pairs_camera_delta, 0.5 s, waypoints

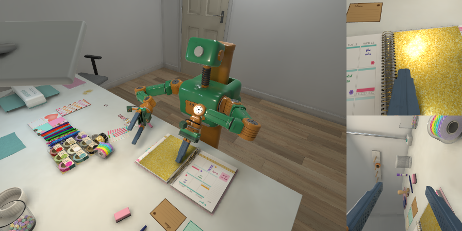R -175 84 798, -24 67 -71, 4 73 68, 80. L 24 188 787, -39 92 7, -79 -37 50, 0. Camera 1375, 0 -82 -58

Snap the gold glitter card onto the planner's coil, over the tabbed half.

R: position x=-57 y=-40 z=+11 rotation rx=+3.3 ry=+0.5 rz=-0.9 | L: position x=-3 y=+1 z=+2 rotation rx=+1.0 ry=+0.2 rz=-1.2
